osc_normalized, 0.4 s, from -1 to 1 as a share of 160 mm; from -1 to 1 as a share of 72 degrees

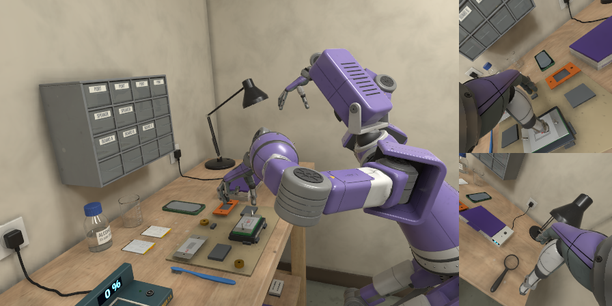R 377 -423 313, 0 0 -100, 100 0 0, 96, tips 15 -12 123, 21 106 124, 4 106 125, -13 107 122. L 501 138 98, -1 0 -100, -100 10 1, 77, tips 15 -1 124, 24 -92 125, 6 -94 125, -10 -40 66. Base. Camera 248 986 497, 30 -92 -26, -96 -29 -8

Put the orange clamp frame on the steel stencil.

[0.000, 0.000, 0.000, 0.000, 0.000, 0.000, -1.00, 0.000, 0.000, 0.000, 0.000, 0.000, 0.000, 0.000, 0.000, 0.000, 0.000, 0.000, 0.000, 0.337, -0.411, -0.006, 0.000, 0.000, 0.000, -0.45, -0.002, -0.017, 0.000, 0.000, 0.024, 0.001, -0.001, 0.055, 0.001, 0.006, 0.000, -0.001, 0.000, 0.000, 0.000]
